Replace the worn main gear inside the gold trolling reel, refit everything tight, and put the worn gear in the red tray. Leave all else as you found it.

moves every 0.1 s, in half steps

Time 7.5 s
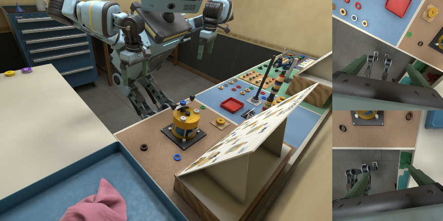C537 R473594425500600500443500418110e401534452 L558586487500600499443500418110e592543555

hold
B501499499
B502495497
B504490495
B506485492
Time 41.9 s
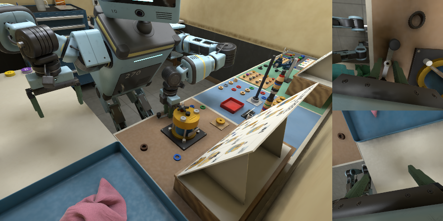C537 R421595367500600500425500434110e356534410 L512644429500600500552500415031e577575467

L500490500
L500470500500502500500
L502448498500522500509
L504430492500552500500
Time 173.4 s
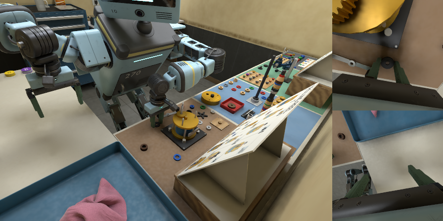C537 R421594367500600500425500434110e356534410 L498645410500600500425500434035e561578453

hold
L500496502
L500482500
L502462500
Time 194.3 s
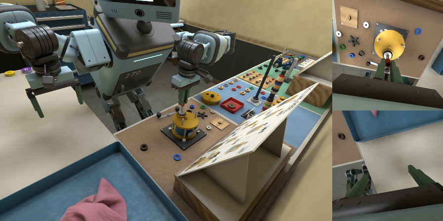C537 R421594367500600500425500434110e356533410 L525607403500600500425500434014e572560464

L500510500
L500510500
L500512500
L500510500
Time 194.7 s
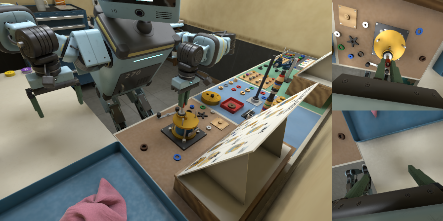C537 R421594367500600500425500434110e356533410 L525610403500600500425500434014e572561464

L500510500
L500510500
L500512500
L500510500
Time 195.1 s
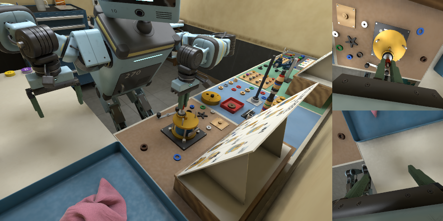C537 R421594367500600500425500434110e356533410 L525612403500600500425500434014e572563464

L500510500
L500510500
L500510500
L500510500
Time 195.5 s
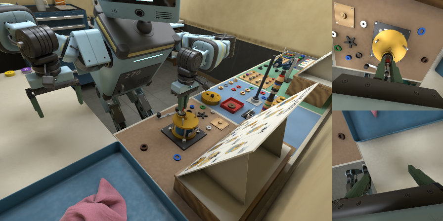C537 R421594367500600500425500434110e356533410 L525614403500600500425500434014e572564464

L500512500
L500512500
L500508500
hold
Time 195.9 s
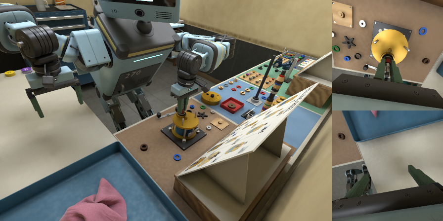C537 R421594367500600500425500434110e356533410 L525616403500600500425500434014e573565464

hold
L500502500500500500512
hold
L500500500
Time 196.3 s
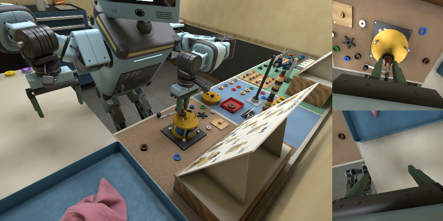C537 R421594367500600500425500434110e356533410 L525617403500600500425500434026e573565463

hold
L500490500
L500472500
L500458500
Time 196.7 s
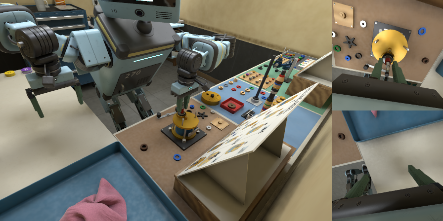C537 R421594367500600500425500434110e356533410 L525614403500600500425500434026e572564464

L500450500
L500448502e494468504
L500450502e494470504
L509464512e505480512
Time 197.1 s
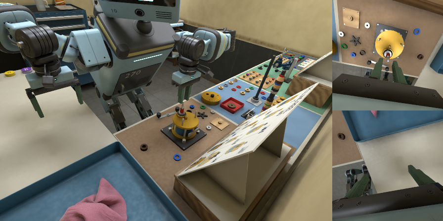C537 R421594367500600500425500434110e356533410 L525603403500600500425500434026e571557464

L523486529e523494525
L540504550e544504546
L553518567e557514563
L560524575500500500503e558516573
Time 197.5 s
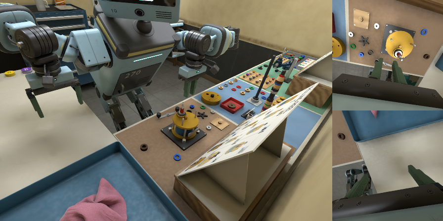C537 R421594367500600500425500434110e356533410 L533602413500600500425500434026e580558474

L562528579e558520583
L560532579e552524585
L560534579e546524588
L560534577
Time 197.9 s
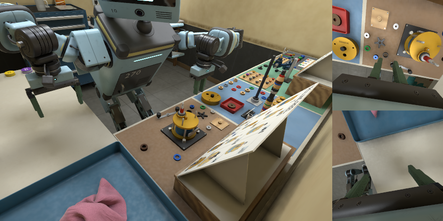C537 R421594367500600500425500434110e356533410 L547609431500600499425499434029e592563493

L560536577
L560536575
L558538575
L558540575e511520603
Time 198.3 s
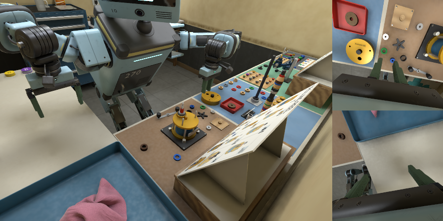C537 R421595367500600500425500434110e356533410 L560617448500600499425499434029e598570515

L558540575
L557540571
L551544567
L539540552
